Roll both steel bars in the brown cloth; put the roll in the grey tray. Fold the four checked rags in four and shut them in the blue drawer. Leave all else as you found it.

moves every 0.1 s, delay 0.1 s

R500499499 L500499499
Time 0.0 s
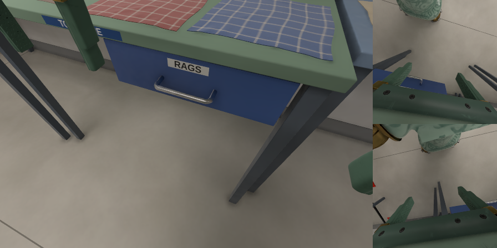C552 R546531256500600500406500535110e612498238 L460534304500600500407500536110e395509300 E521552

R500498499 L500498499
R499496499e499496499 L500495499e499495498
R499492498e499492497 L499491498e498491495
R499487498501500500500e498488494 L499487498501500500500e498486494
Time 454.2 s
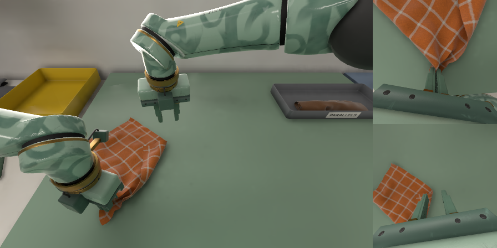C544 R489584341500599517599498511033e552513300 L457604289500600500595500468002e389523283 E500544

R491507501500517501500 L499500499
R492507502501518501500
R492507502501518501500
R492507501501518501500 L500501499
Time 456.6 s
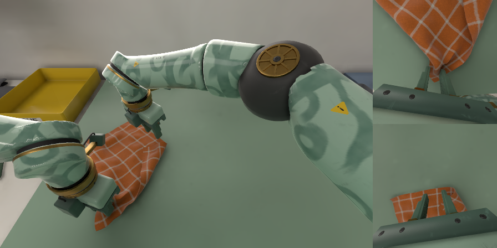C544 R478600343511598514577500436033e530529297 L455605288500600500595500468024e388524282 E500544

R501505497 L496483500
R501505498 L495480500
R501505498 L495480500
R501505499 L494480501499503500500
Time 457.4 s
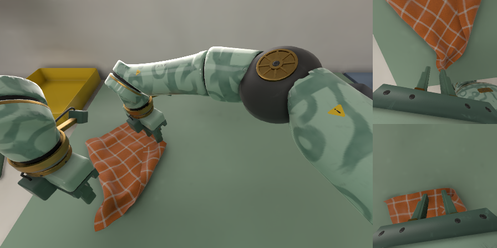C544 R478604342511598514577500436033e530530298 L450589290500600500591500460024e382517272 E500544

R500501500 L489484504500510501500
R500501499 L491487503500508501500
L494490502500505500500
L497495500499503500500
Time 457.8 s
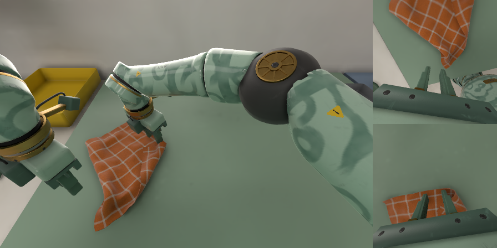C544 R478605342511598514577500436033e530531298 L445583291500600500586500448024e379515266 E500544

hold
L500500500
hold
R500500500
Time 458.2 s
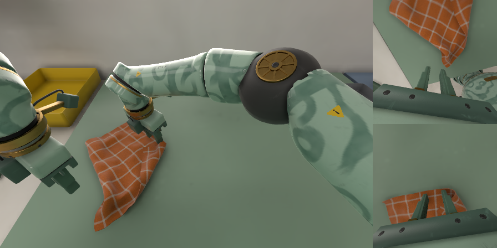C544 R478605342511598514577500436033e530531298 L445582292500600499585499447024e378515265 E500544

R500501500
R501503499
R501504499
R500504500500501500500
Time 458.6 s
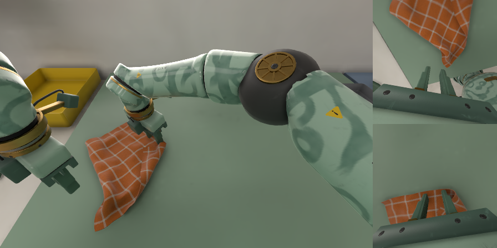C544 R478606342511598514577500436033e530531298 L445583292500600499585500447024e378515265 E500544

R500503500
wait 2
R500502499500500500490
R500502499500500500490
R500502499500500500490
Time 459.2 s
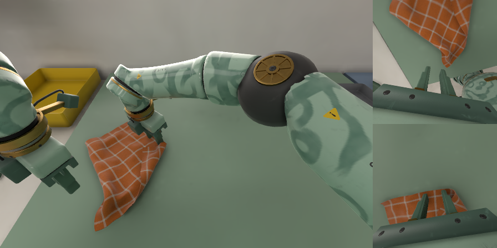C544 R478607342511598514576500435033e530532298 L445583292500600499585500447024e378515266 E500544

R500502500500500500490
R500502500500500500490
R500502499500500500493
R500502499500500500493
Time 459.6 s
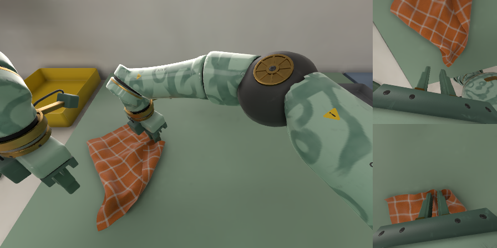C544 R478607342511598514576500435013e530532298 L445583292500600499585500447024e378515266 E500544

hold
hold
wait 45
R502499500 L500499500501500500518
R504495502499499500500 L501499501501501500500
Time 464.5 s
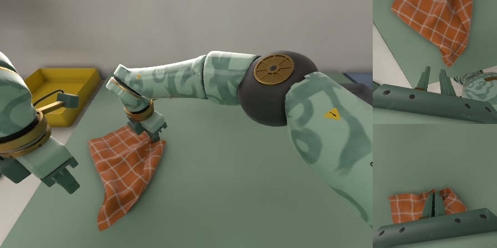C544 R478606342511598514576500435003e530532298 L445582292500600499585500447024e378515266 E500544

R508491504499500501495 L503499503
R513489506500501500500 L504500505500502500500
R520492509501503500500 L505500507500504500500
R525497511502504500500 L505499508501506500500
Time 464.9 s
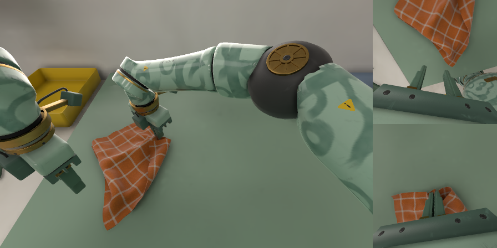C544 R482603344511598513576500435002e533529299 L446582293500600500583500445042e379514267 E500544

R528499512503505499500 L506499508501506500500
R528499511503505499500 L506500508500506500500
R528499511502505499500 L506500509500506500500
R528499512502505499500 L507500509500506500500
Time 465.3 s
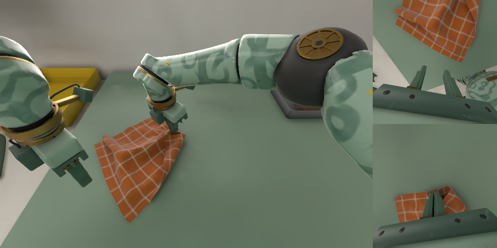C544 R494603349513598516571502430002e542527302 L448582297500600500578500437042e382513270 E500544

R528499512503505499500 L507499509500505500500
R529499511503505499500 L506499509500505500500
R529500511502504500500 L506500509500505500500
R528501511502503500500 L507501510500505500500
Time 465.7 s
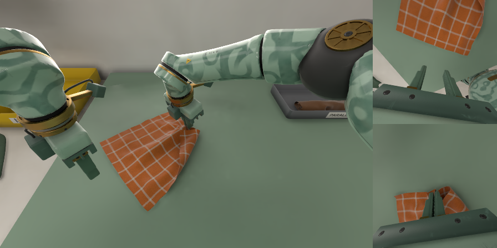C544 R506603354515597519566504425002e550525303 L451582301500600500573500431042e385512273 E500544

R528501511 L507501510501505500500
R528501511502502500500 L507500510501505500500
R528501511502503500500 L507500509500505500500
R528501511502503499500 L507501510500505500500
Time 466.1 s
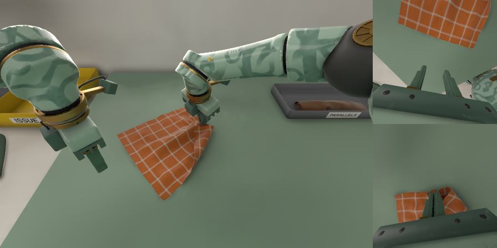C544 R518603359515597521563507423002e559525304 L454583306500600500567500426042e389512277 E500544

R528501511502502499500 L507501510500505500500
R527501511502502500500 L507501509500505500500
R521501508501502500500 L505500507501504500500
R515500505 L503500505
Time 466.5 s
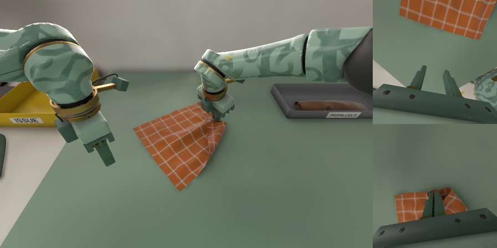C544 R529604364517596523561508421002e566525304 L457584310500600500562500421042e392511280 E500544

R507499503 L501500502500501499500
R502499501501501500500
R500500499
hold
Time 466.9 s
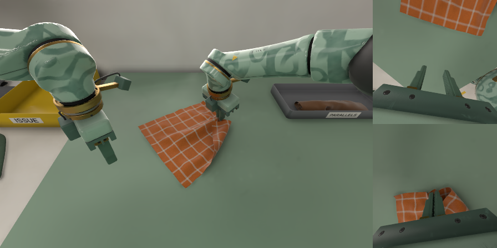C544 R532604365517596523560509420002e568525304 L457584311501600500560500420042e393512281 E500544

hold
hold
L508502506
L517505512
L526508519500500501500
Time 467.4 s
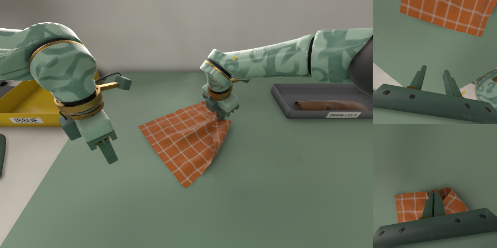C544 R532604365517596523560509420002e568525304 L459584312501600500561500420042e394512282 E500544

L531510523e534502524
L533511524e537503523
L532511524
L529514522
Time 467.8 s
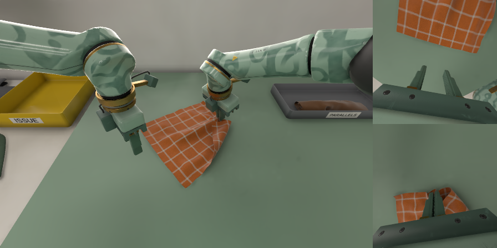C544 R532604365517596523560509420002e568525304 L471588321499600500561500420042e408513292 E500544

L524517518
L518520514
L514520511
L509517507
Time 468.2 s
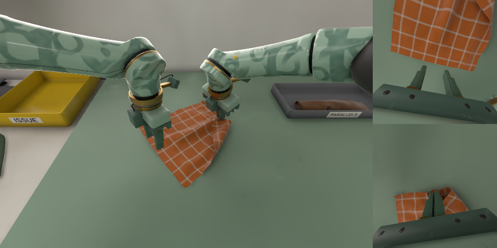C544 R532604365517596523560509420002e568525304 L481595329499600500561500420042e419517298 E500544

L506512504
L502506502
hold
hold
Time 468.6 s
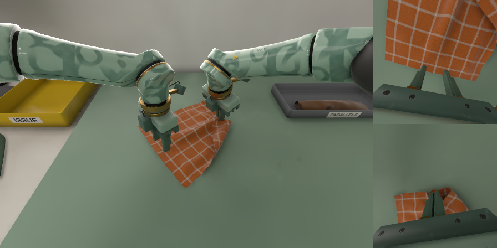C544 R532604365517596523560509420002e568525304 L484601331500600500561500420042e423521300 E500544

hold
L501507500
L501515500500501500500
L501514499
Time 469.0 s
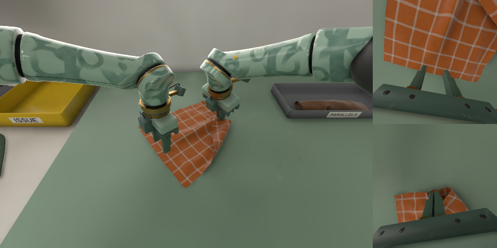C544 R532604365517596523560509420002e568525304 L484603331500600500560500420042e423522301 E500544

L501508499
L500505499
L500505500
hold
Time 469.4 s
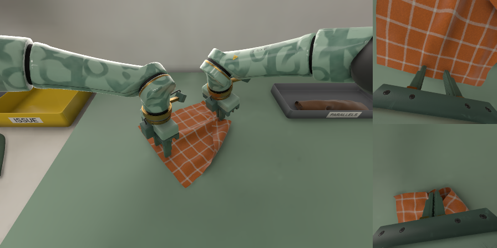C544 R532604365517596523560509420002e568525304 L484607331500600500560500420042e424525302 E500544

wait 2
L500501500
L500502500
L500502499500500500497
L500502499500500500490
L499502500500500500504
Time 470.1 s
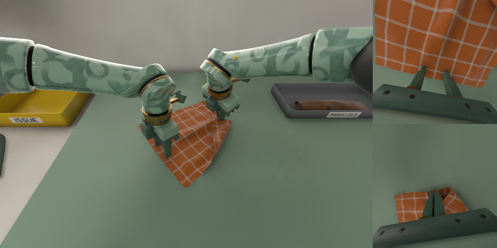C544 R532604365517596523560509420002e568525304 L485607331500600500560500420039e424525302 E500544

L499502500500500500509
hold
hold
hold
L500502500501500500490
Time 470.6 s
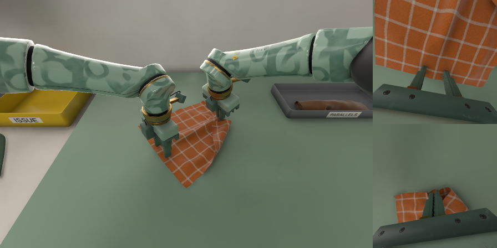C544 R532604365517596523560509420002e568525304 L484607331500600500560500420042e424526302 E500544

L500502500501500500490
L500502499500500500490
L500502499500500500490
L499502500500500500490
